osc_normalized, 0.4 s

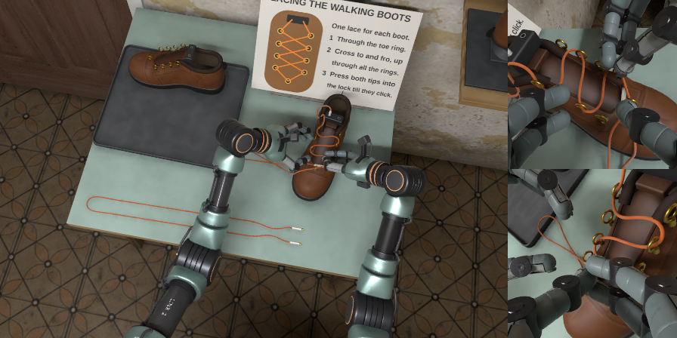R 704 -11 892, 27 73 -63, 67 -61 -42, 0, tips 0 -6 145, 12 3 146, -12 3 146. L 709 53 904, 40 -65 -64, -92 -31 -25, 36, tips 0 27 145, 12 -26 147, -12 -26 147. Base. Camera 150 20 2144, 35 11 -93, 31 -95 1

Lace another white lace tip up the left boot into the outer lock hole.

[0.000, 0.003, 0.001, 0.010, 0.000, 0.002, 1.00, 0.000, 0.000, 0.000, 0.000, 0.000, 0.000, 0.000, 0.000, 0.000, 0.021, -0.098, -0.056, 0.002, -0.008, -0.004, 0.43, 0.000, 0.000, 0.000, 0.000, 0.000, 0.000, 0.000, 0.000, 0.000, 0.000, 0.000, 0.000]
